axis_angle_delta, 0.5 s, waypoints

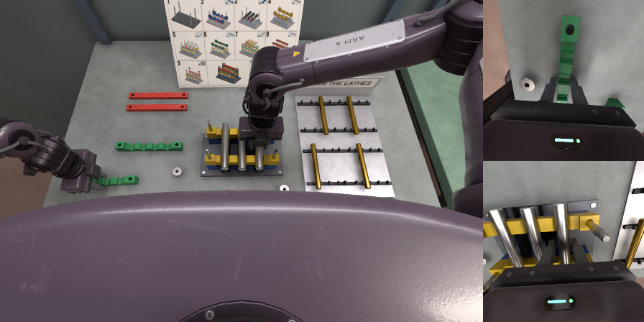R 408 -49 64, 0 0 -100, 1 -100 0, 32. L 310 433 8, 0 0 -100, 100 6 0, 29. Base. Head 0 68. Camera 112 3 671, 37 0 -93, 0 -100 0

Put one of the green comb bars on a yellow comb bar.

right position: 0.0 -0.1 1.8
left position: 0.0 0.0 0.3; gripper: 0.0
base: 0.0 0.0 0.0
